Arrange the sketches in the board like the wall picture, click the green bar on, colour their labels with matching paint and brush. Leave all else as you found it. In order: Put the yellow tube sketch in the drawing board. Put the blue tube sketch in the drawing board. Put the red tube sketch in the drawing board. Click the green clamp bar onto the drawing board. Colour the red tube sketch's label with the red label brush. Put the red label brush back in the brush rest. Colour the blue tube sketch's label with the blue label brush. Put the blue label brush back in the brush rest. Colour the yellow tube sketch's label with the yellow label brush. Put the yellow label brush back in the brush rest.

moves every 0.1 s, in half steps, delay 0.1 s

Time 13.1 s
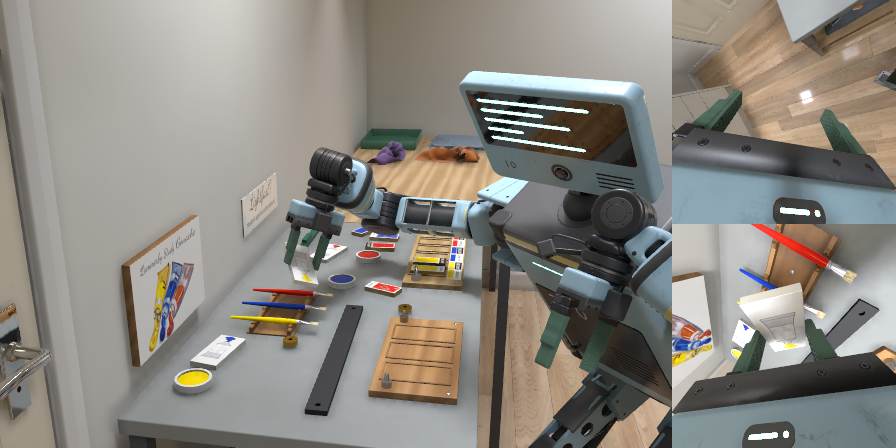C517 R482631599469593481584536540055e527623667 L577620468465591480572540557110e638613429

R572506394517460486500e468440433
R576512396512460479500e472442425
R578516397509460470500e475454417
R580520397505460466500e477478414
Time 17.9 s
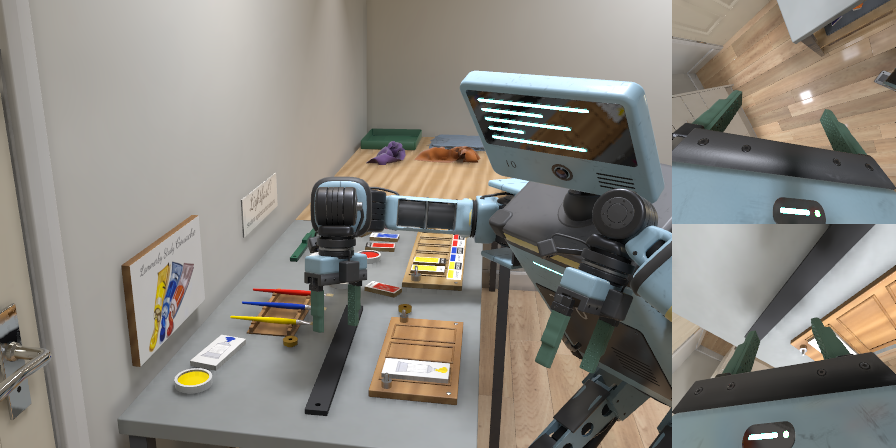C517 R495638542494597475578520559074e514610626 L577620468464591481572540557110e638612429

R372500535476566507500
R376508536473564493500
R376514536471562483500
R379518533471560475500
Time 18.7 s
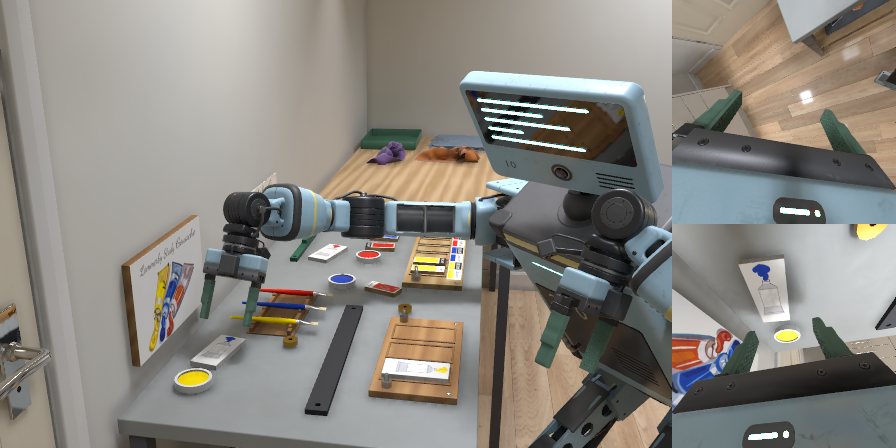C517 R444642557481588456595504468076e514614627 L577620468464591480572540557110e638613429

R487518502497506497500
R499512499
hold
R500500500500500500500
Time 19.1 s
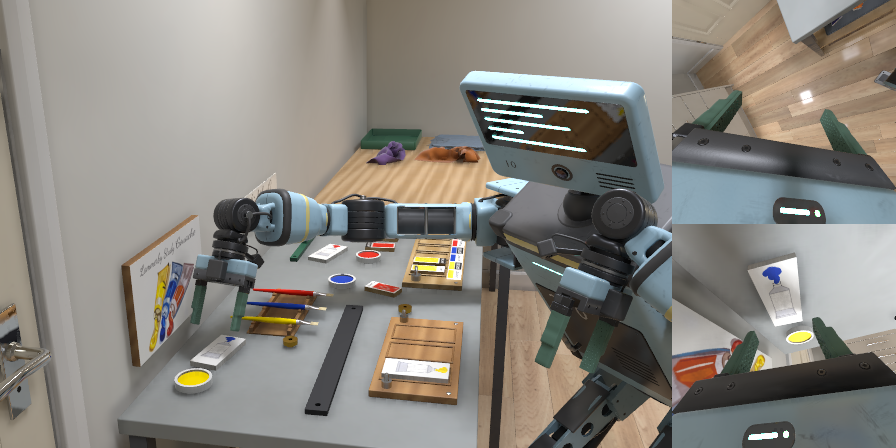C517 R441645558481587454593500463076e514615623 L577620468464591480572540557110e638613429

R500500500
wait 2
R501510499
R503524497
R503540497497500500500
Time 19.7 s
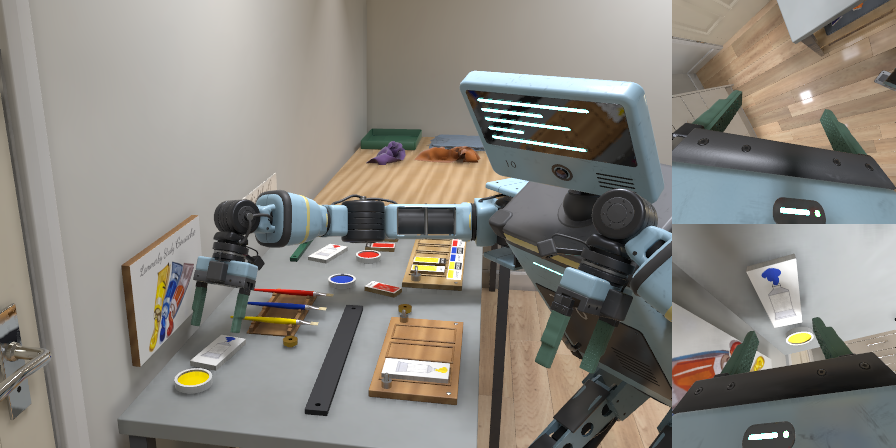C517 R441646557481587454593500463076e514616624 L577620468464591480572540557110e638613429

R506550497
R504546499
R501534499
R500522500
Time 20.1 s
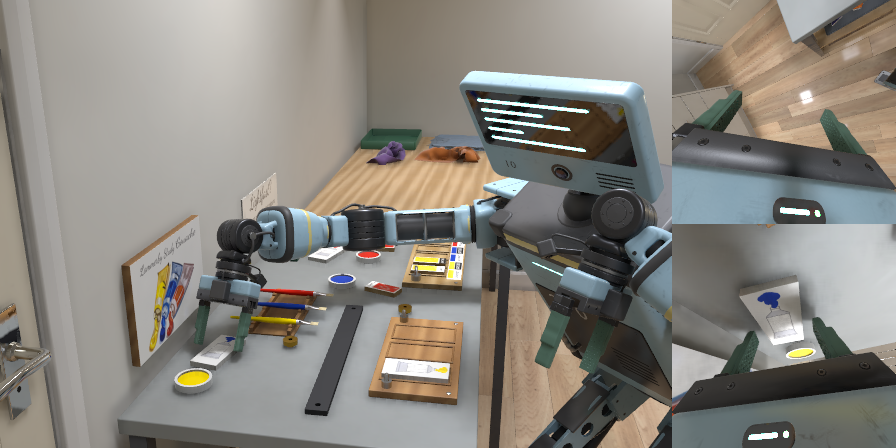C517 R441655557481586453593500463076e514621626 L577620468464591480572540557110e638613429

R500514500
R500504500
hold
R500502500500500500494
hold
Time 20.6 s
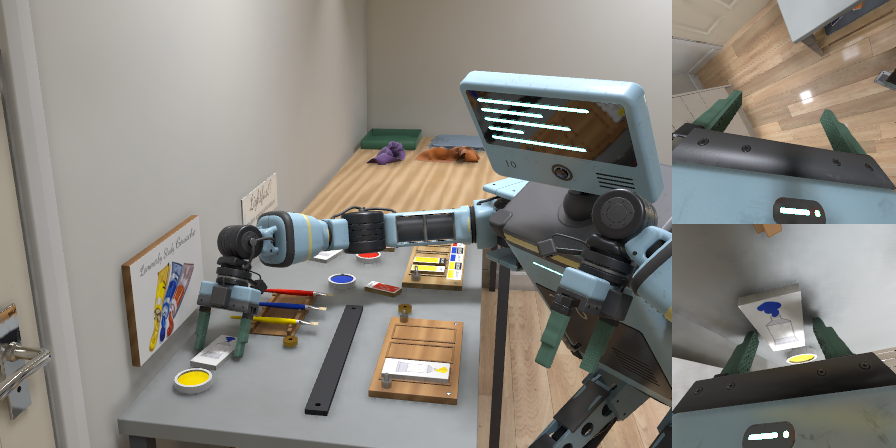C517 R441658557481586453593500463076e514623626 L577620468464591480572540557110e638613429

hold
R499500501500500500494
hold
R497500500500502500494
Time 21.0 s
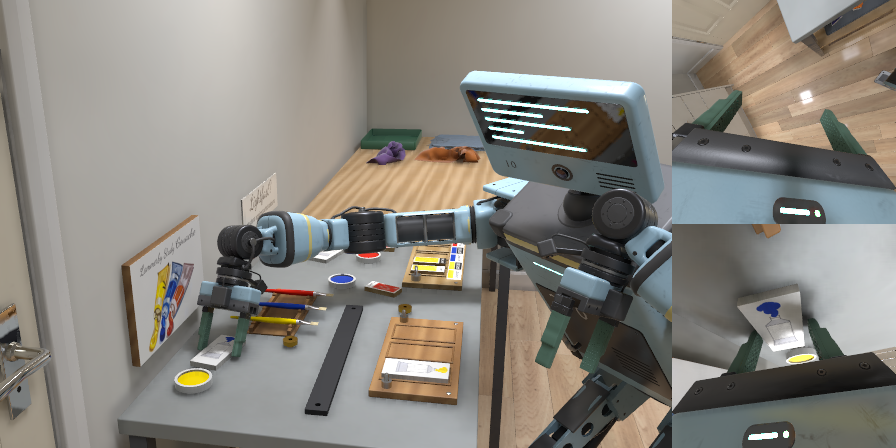C517 R441658557482586453593500463064e514623626 L577620468464591480572540557110e638613429

hold
R501500499500500500494
hold
R500500500500500500494
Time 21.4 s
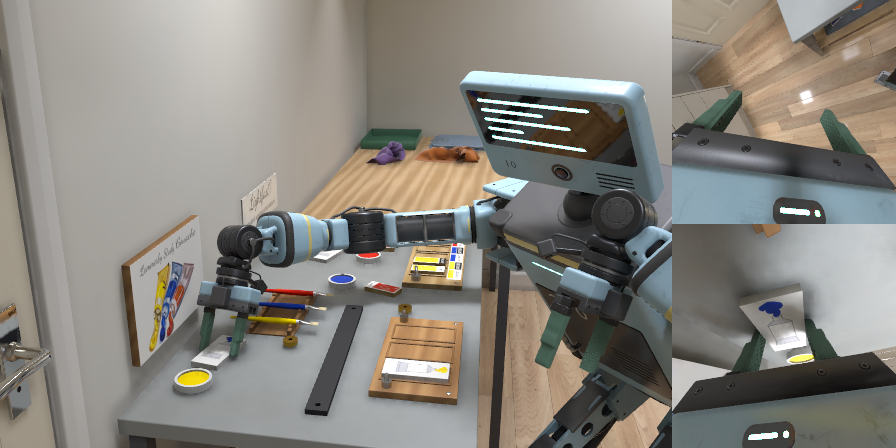C517 R441658557481586453593499462055e514623626 L577620468464591480572540557110e638613429

hold
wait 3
R500488500
R501474499
R507448498500502500500
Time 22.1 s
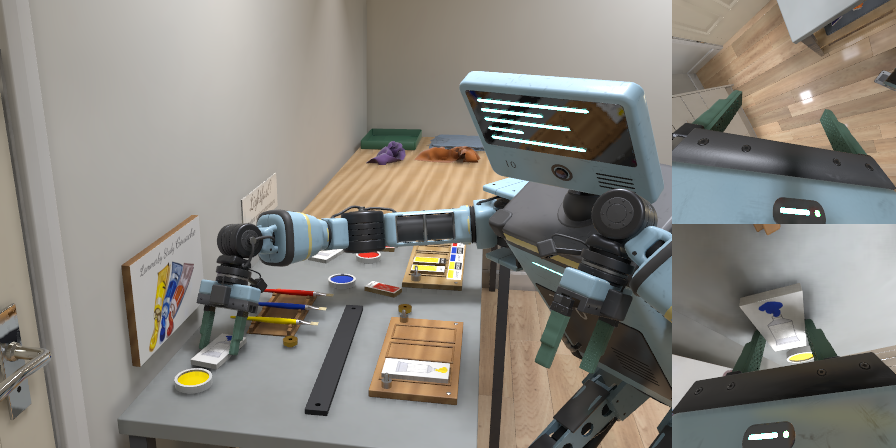C517 R441656557481586453593499462055e514622626 L577620468465591480572540557110e638613429

R520432497501508499500
R547432498503520497500
R572444495504530496500
R589460494503536494500e507478554
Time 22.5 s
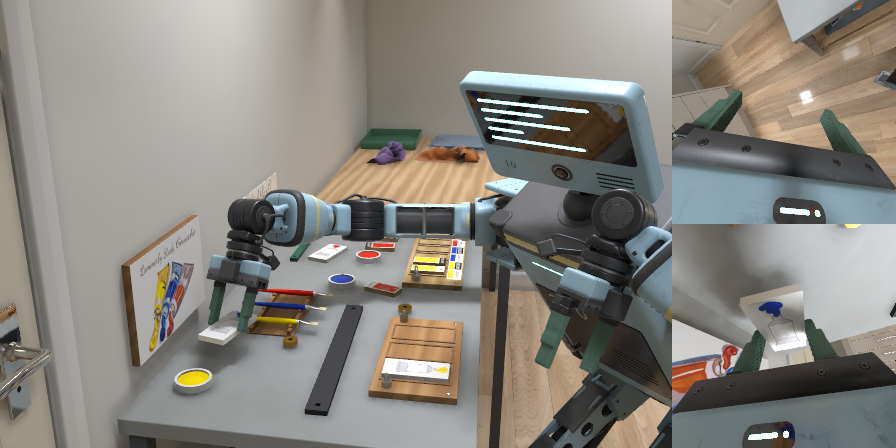C517 R449643556477587457588499453055e514617630 L577620468464591481572540557110e638613429

R600478494503540494500
R609490494503544494500
R617492491503550494500
R624492492504552496500
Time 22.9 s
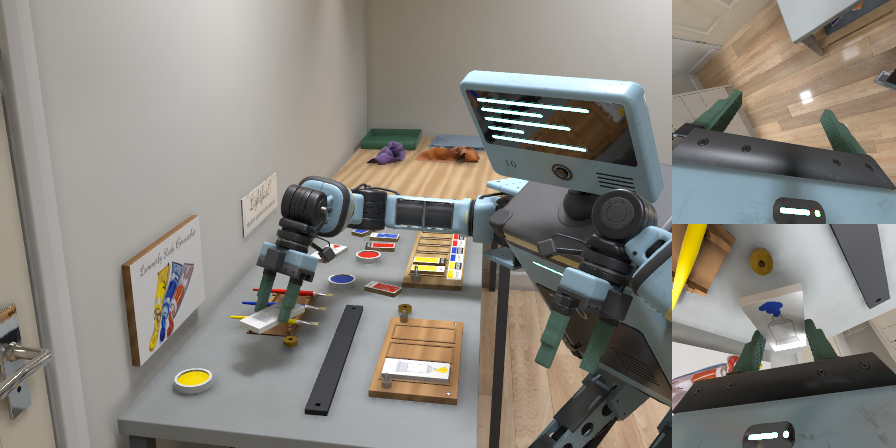C517 R471638555468589467569498427055e516614641 L577620468465591481572540557110e638612429

R626496494503552497500
R626500494501552499500
R624504492503554500500e492480451
R627508492503554500500e496452438
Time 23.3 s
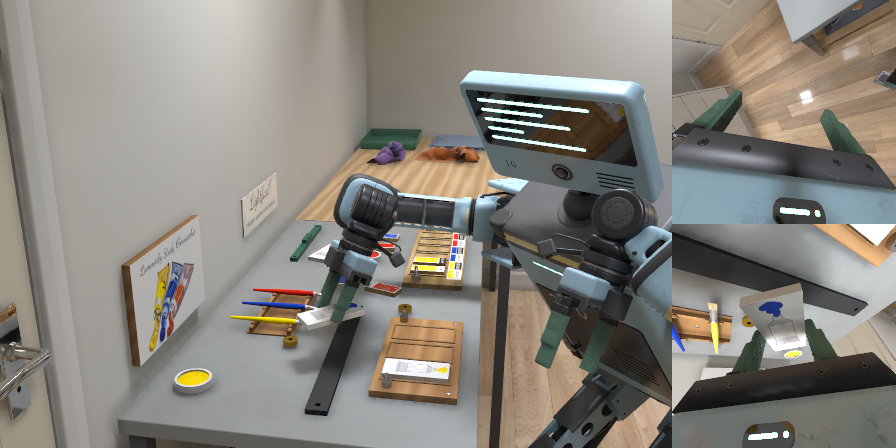C517 R498638554459589483535498406055e516611639 L577620468465591480572540557110e638612429

R627510492503554503500e503422428 Le500500500
R624510495503552506500e516404415
R620516497502550507500e525408405
R603524497502544507500e531422408
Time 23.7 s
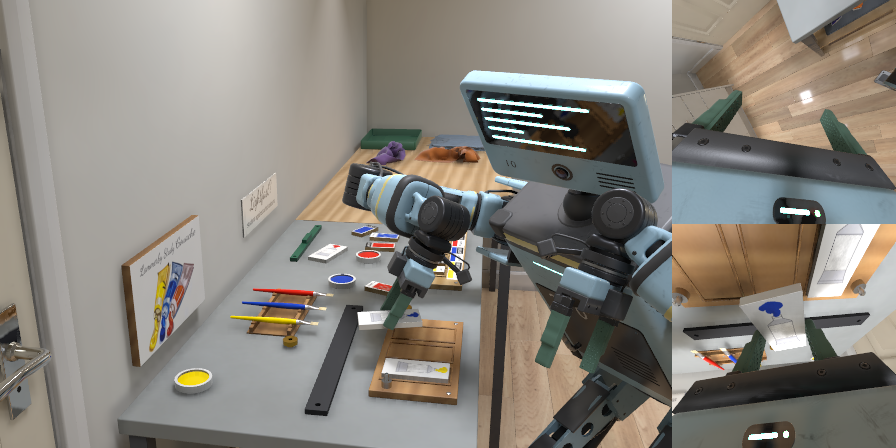C517 R525640552452588501496499400055e516596623 L577620468465591480572540557110e638613429

R562536499501528504500e520466433
R527540498500512500500e505502466
R508532500
R503518500
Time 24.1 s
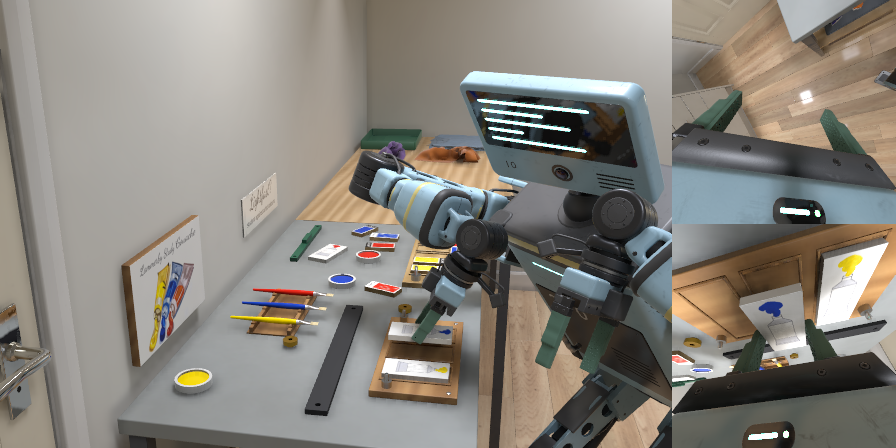C517 R537648552451586510479499402055e520587609 L577620468465591480572540557110e638613429

R501508499
hold
hold
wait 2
R499504499
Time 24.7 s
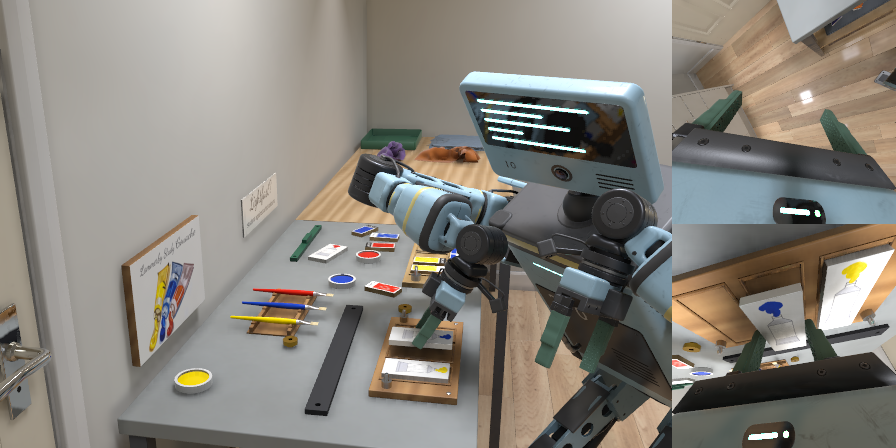C517 R537649552451587509479499402055e520589609 L577620468464591480572540557110e638613429

R497510497503500500500
R499518496503502500500
R499522496
R497520497
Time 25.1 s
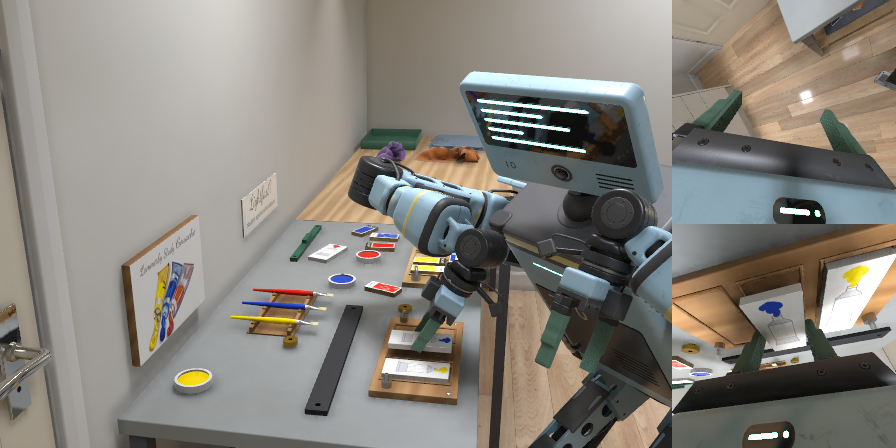C517 R536651551451587511478500402055e520590607 L577620468464591480572540557110e638613429

R499514499
R500508500
R500506500
hold
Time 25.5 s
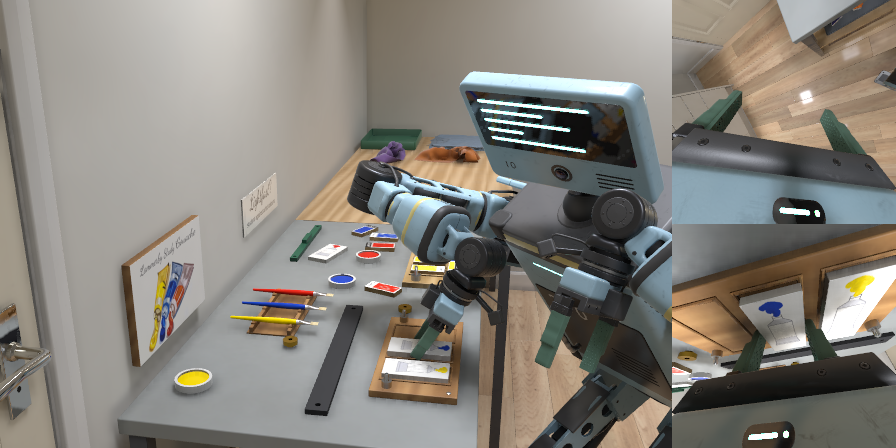C517 R536654551451586511478500402055e519592606 L577620468464591480572540557110e638613429

hold
R500506500501500499515
hold
R500506500
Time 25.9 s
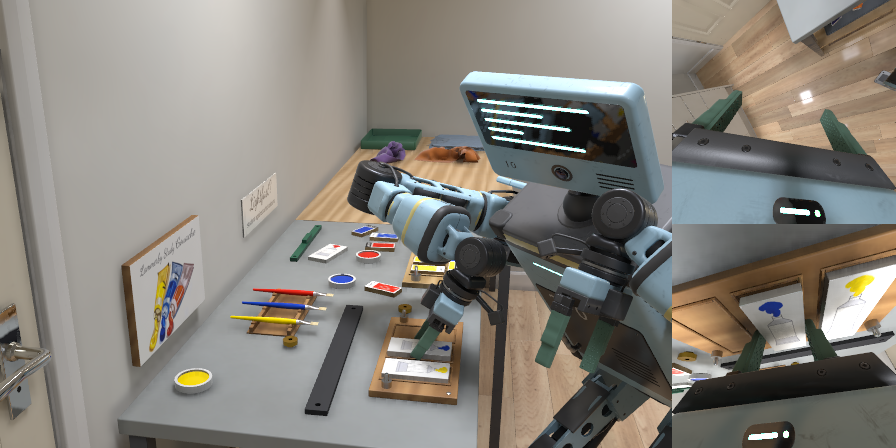C517 R536654551451587510478499402059e519592607 L577620468464591480572540557110e638613429

hold
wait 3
R500498500
R500498500500502503500
hold
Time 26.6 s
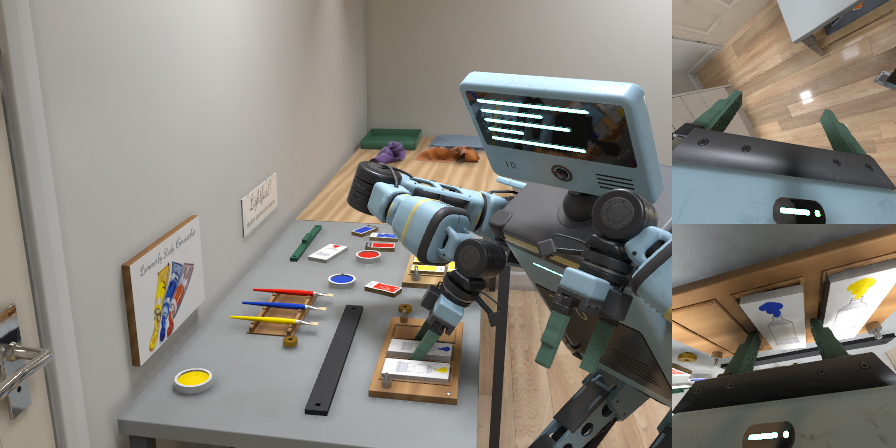C517 R536655551451587511478500402070e519592606 L577620468464591480572540557110e638613429

hold
hold
R501500499499500499494
hold
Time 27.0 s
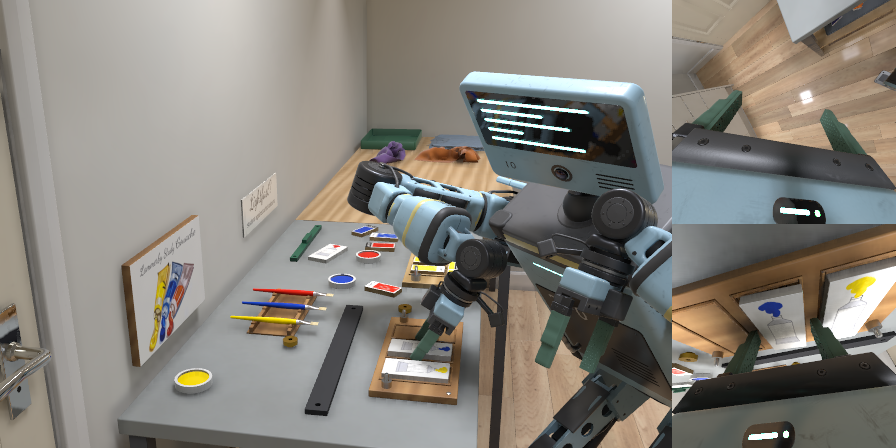C517 R536655551450586511477499403070e519592606 L577620468464591480572540557110e638613429

R500500497499500501494
hold
hold
R499500496499500499494
hold
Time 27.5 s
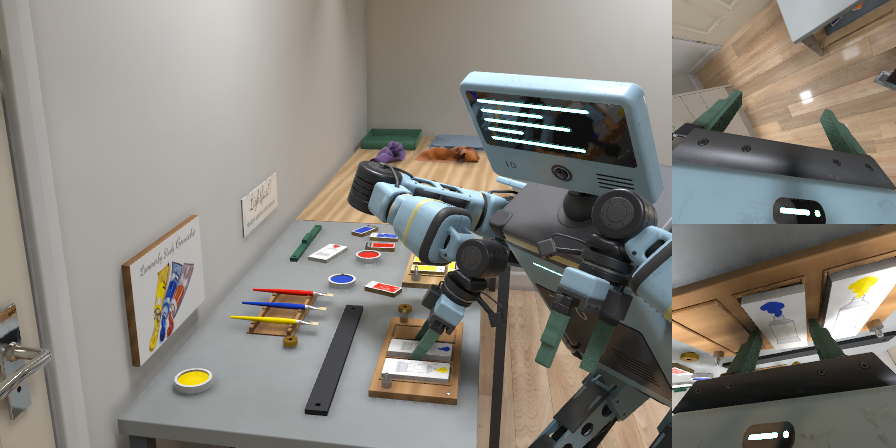C517 R536655551450586511477499403065e519592606 L577620468464591480572540557110e638613429

hold
hold
R499500496499498499500
R499502496497496500500
R499502499497496500500
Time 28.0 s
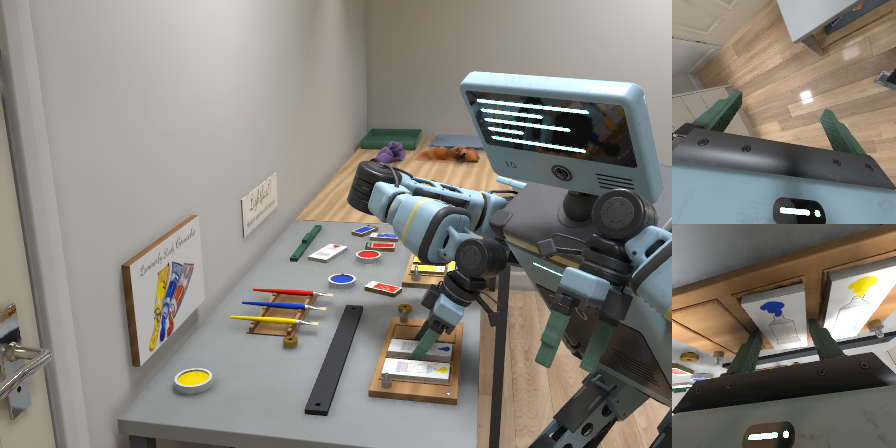C517 R536655551451586511477499403065e519592606 L577620468464591480572540557110e638613429

R499504499
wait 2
R499506499497494500500
R499506501
hold
R499506501497494500510
R499504501497494500505
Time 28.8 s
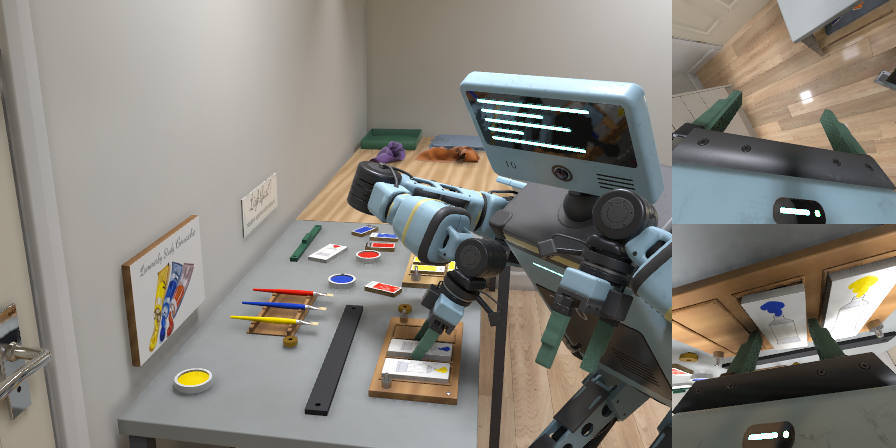C517 R536655551451586511477499403066e519592607 L577620468464591481572540557110e638613429

hold
R499504501500496500497
R499502501500498500500
hold
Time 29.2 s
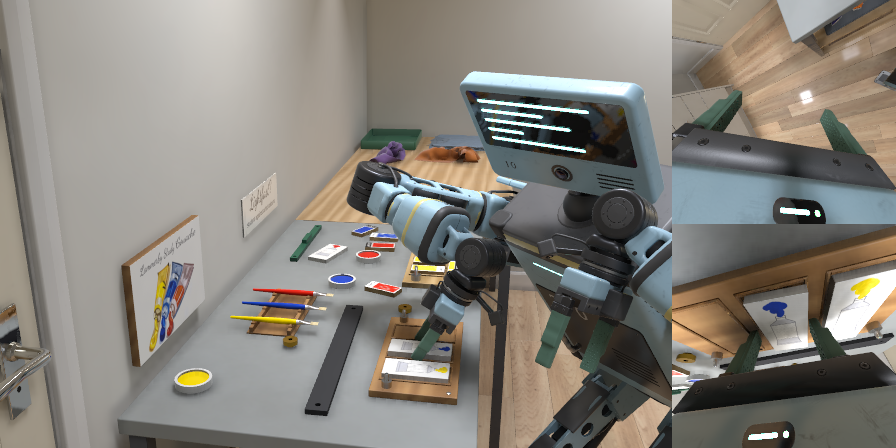C517 R536655551451586509480499402067e519593607 L577620468464591480572540557110e638613429

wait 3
R499502499500502500503
R500500497
R499498496499502501500
R499498496499504501500
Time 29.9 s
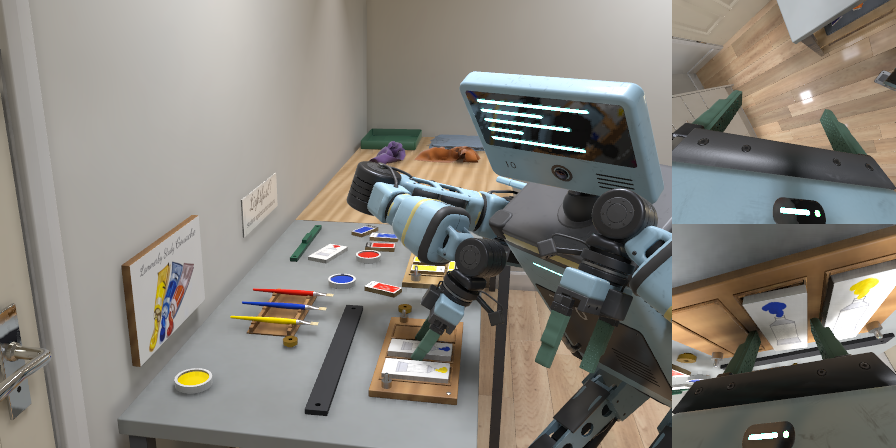C517 R536655551451587509479499402070e519593607 L577620468464591480572540557110e638613429

hold
hold
R500498500500500500494
hold
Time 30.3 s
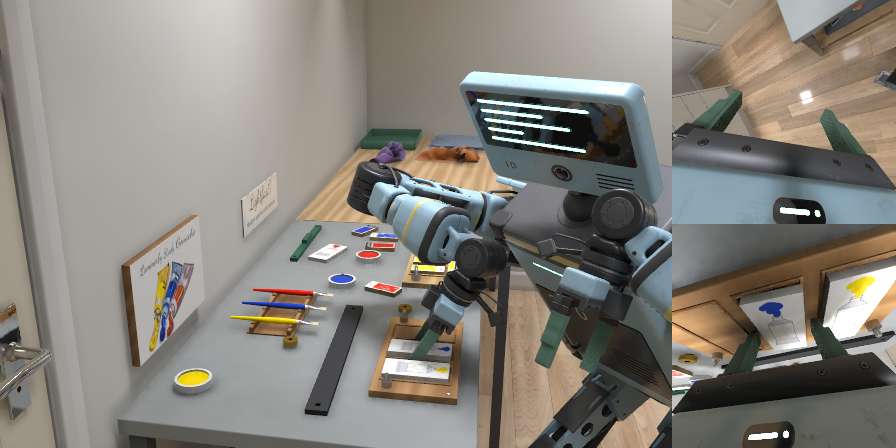C517 R536655551451586510477498403070e519593607 L577620468464591480572540557110e638613429

R500498497500500500494
hold
hold
R499498496500500500494
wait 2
R500498497
R500498497499498501500
R499498499
R499500499
hold
R499502499
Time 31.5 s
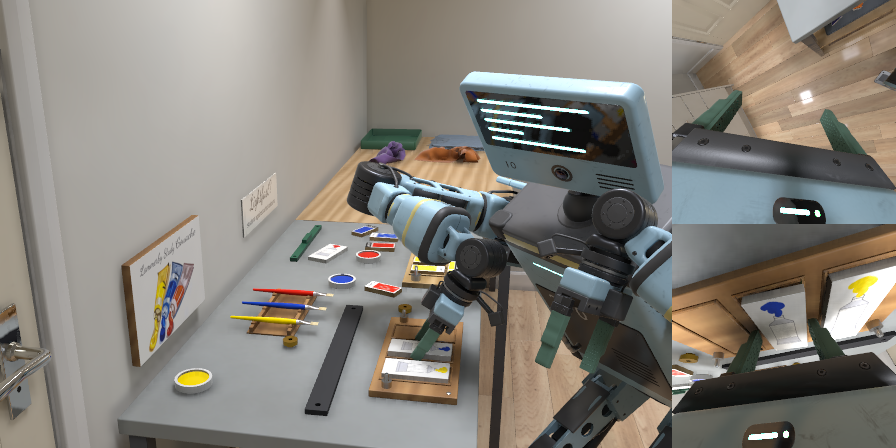C517 R536655551450586510477498403065e519593607 L577620468464591480572540557110e638613429

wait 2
R499502501497496500500
R500502503497494500500
hold
R500502503499494501510
R500502503499494501505
